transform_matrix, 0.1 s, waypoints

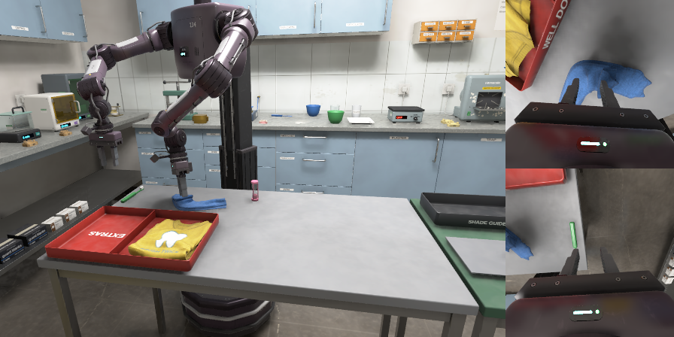R 469 -132 152, 0 0 -100, 51 -86 0, 40. L 328 133 47, 12 25 -96, -40 -88 -28, 40. Base. Camera 975 1063 509, -71 -63 -32, -66 75 -2
right matrix: 0.859 0.511 -0.002 0.469 0.511 -0.859 0.001 -0.132 -0.001 -0.002 -1.000 0.152; gripper: 0.040
left matrix: 0.910 -0.397 0.117 0.328 -0.414 -0.875 0.250 0.133 0.003 -0.276 -0.961 0.047; gripper: 0.040
base: 0.000 0.000 0.000

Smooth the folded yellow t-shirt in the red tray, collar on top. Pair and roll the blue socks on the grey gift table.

left matrix: 0.910 -0.397 0.116 0.319 -0.414 -0.875 0.250 0.117 0.003 -0.276 -0.961 0.046
base: 0.000 0.000 0.001
